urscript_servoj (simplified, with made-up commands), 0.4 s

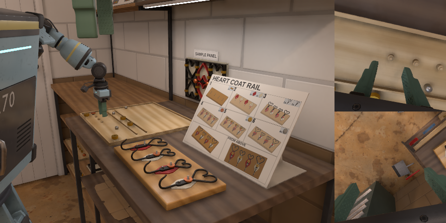R joints 147 57 -101 98 -60 113 -135, 380 -336 458, 0 0 -100, 0 100 0, 110. L joints 58 112 -86 107 96 -51 19, 182 630 56, 0 0 -100, -45 89 0, 41. Torso joints 503. Base. Camera 453 -714 457, 3 96 -29, 100 -4 -2
right: servoj([2.5620, 0.9883, -1.7614, 1.7101, -1.0540, 1.9732, -2.3549])
right: rq_move(0)
left: servoj([1.0043, 1.9595, -1.4963, 1.8611, 1.6820, -0.8859, 0.3384])
left: rq_move(160)
set_torso([0.503])
set_base([0.000, 0.000, 0.0000])

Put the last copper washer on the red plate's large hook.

right: servoj([2.5700, 0.9883, -1.7576, 1.7103, -1.0519, 1.9778, -2.3524])
left: servoj([1.0906, 1.9729, -1.6556, 1.5637, 1.9076, -0.8758, -0.0791])
set_torso([0.502])
set_base([0.000, 0.000, -0.0001])
